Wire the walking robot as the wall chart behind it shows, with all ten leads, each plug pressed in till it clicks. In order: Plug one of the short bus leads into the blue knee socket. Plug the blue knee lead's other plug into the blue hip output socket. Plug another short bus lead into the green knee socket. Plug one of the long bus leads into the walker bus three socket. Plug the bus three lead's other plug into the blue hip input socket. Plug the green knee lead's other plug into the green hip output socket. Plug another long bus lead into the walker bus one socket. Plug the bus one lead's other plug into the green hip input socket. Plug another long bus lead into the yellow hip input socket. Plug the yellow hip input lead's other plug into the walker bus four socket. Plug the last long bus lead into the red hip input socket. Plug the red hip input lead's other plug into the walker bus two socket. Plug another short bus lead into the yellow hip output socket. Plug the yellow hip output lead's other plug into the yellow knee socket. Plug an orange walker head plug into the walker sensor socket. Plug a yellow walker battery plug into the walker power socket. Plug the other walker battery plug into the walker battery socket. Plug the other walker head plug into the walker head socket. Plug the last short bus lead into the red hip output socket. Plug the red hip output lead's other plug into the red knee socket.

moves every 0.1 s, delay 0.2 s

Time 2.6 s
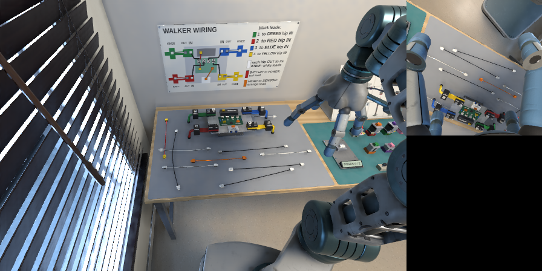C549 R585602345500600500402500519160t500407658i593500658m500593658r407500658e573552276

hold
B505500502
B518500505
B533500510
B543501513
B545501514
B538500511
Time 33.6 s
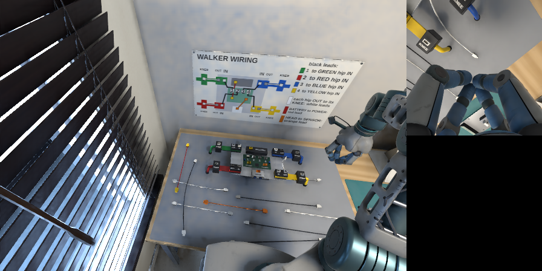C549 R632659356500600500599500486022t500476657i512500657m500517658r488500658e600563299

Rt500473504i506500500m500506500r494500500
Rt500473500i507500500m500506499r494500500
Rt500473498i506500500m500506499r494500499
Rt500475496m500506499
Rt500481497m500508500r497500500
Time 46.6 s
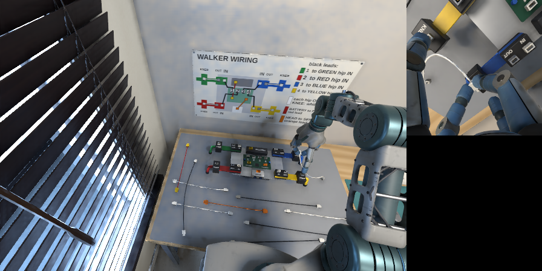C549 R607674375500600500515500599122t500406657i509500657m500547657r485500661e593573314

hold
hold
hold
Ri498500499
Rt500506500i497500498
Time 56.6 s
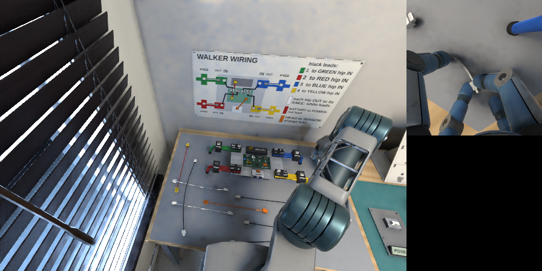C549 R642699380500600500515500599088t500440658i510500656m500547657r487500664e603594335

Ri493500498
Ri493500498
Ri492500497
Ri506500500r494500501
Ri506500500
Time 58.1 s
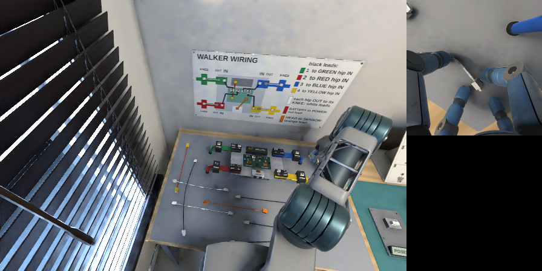C549 R642699380500600500515500599088t500440658i525500657m500547657r476500664e602594335

Rr494500499
R500498501r499500499
R500493502r503500498
R499487503r502500498
R498485504r499500498
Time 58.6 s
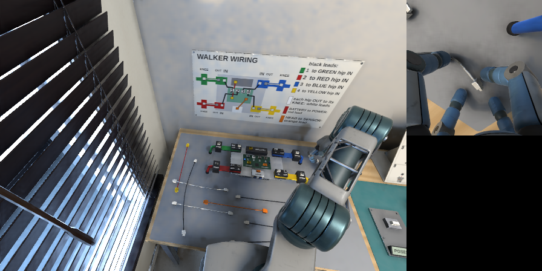C549 R642698381500600500515500599088t500440658i526500657m500547657r471500663e602593335

R499486504
Rr499500498
R500498500r501500498
R500500500r502500498
Rr503500498
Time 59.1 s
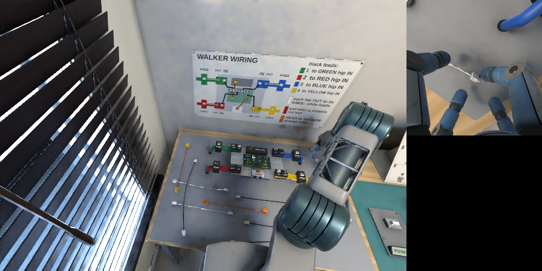C549 R642693382500600500515500599088t500440658i526500657m500547657r471500660e601591334

hold
hold
hold
hold
hold
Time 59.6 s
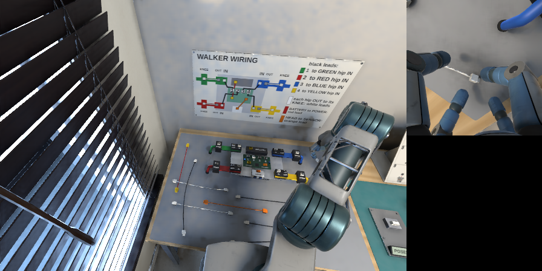C549 R642692382500600500515500599088t500440658i526500657m500547657r474500658e601591334

hold
hold
hold
hold
hold
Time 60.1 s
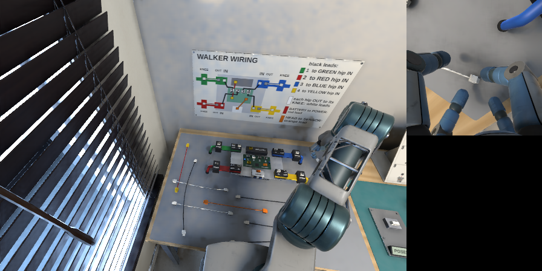C549 R642693382500600500515500599088t500440658i526500657m500547657r474500658e601591334

hold
hold
hold
hold
hold
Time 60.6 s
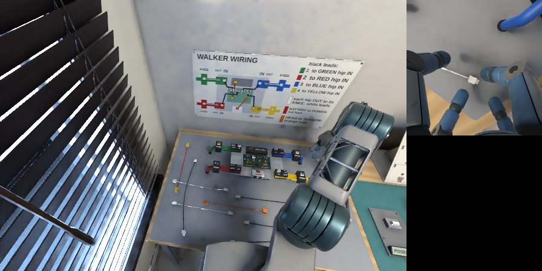C549 R642693382500600500515500599088t500440658i526500657m500547657r474500658e601591334

hold
hold
hold
Rt500496500i498500500m500498501r502500500
Rt500489500i494500500m500494502r506500500
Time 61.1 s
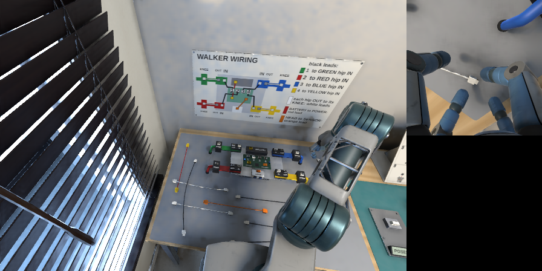C549 R642693382500600500515500599088t500440658i526500657m500547657r474500658e601591334

hold
Rm500494502
Rm500494502
Rm500494502
Rm500493501
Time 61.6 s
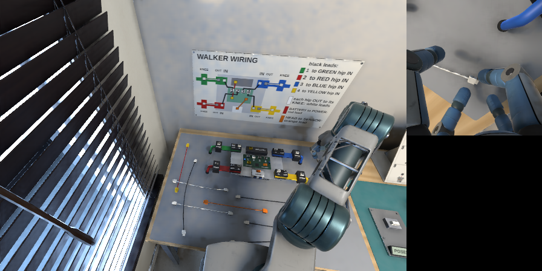C549 R642693382500600500515500599092t500430658i520500657m500541659r479500658e601591334

Rm500491500
Rm500490499
Rm500489498
Rm500489498
Rm500490498
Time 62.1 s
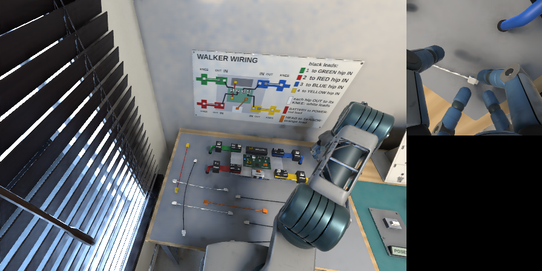C549 R642693382500600500515500599080t500430658i520500657m500529660r480500658e601591334

hold
R500499500500499500500
R500492500501495500500m500499499
R500483500501491501500
R501477501500487500500
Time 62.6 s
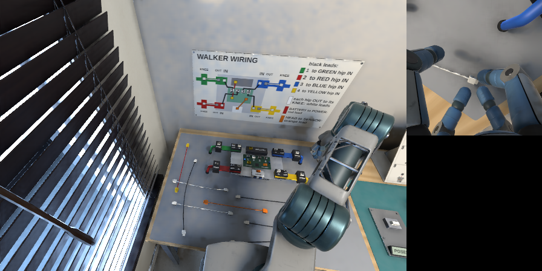C549 R641691382500600500512500599069t500430658i520500657m500518658r480500658e601590334

R502480503499485500500
R503497506500488500500
R504515507500493500500
R503526505
R501525502500499500500
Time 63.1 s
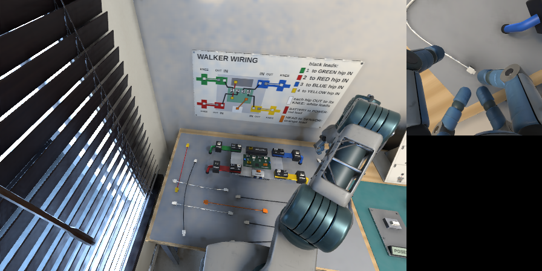C549 R643687384500600500491500600069t500430658i520500657m500518657r480500658e602590334

R500515500
R500505500
hold
hold
R502503497500497500500
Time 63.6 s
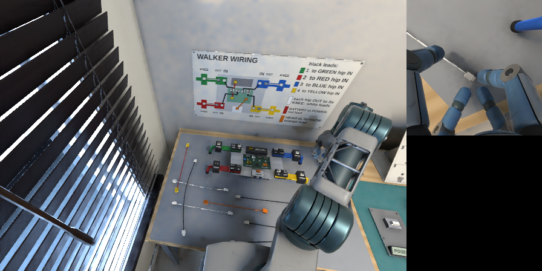C549 R643694385500600500490500600069t500430658i520500657m500518657r480500658e603595335

R503506494500494500500
R504508492500494500500
R504508493500494500500
R503508496
R501508499
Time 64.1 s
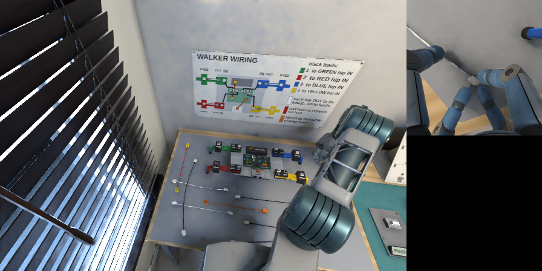C549 R645698382500600500481500598069t500430658i520500657m500518657r480500658e605595334

R499506501
R499504502
R500504502
R500505502m500501501
R500505501m500502502
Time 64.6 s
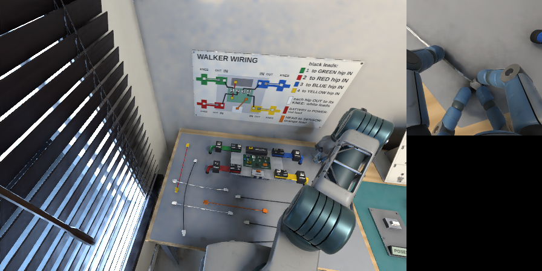C549 R645700382500600500481500598068t500429658i520500657m500517657r480500658e605597335

R500505499
R500505499
Rm500505503
Rm500507504
Rm500508504
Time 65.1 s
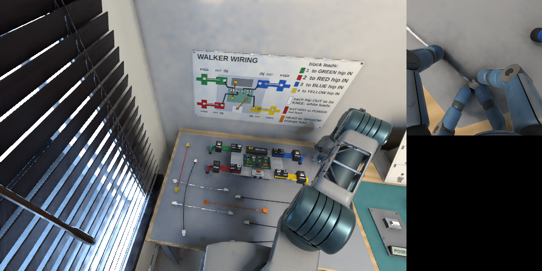C549 R645700383500600500481500598068t500428657i520500657m500516656r480500658e605598335

Rm500510504
Ri494500500m500510504r506500500
Rm500510503
Ri494500500m500509503
Ri494500500m500507502
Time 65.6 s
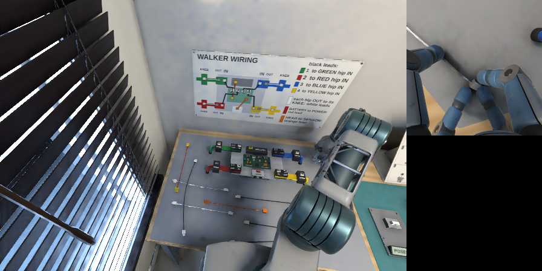C549 R645700383500600501481500598071t500429657i516500658m500520658r482500658e605598335

Ri494500500m500504501
Ri494500499m500501500
Ri494500499m500497500
Ri493500499m500493499
Rm500490497
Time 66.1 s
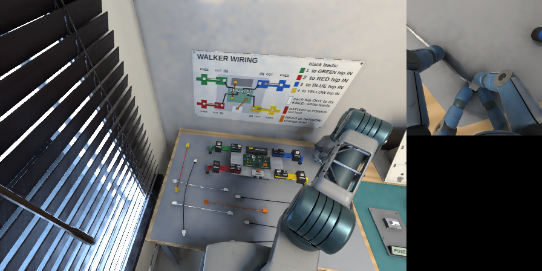C549 R645700383500600501481499598073t500429657i512500659m500522659r482500659e605598335

hold
hold
R500505499i499500498m500500499
R500503499i502500499m500501499
Ri504500500m500502499
R500502499i501500499
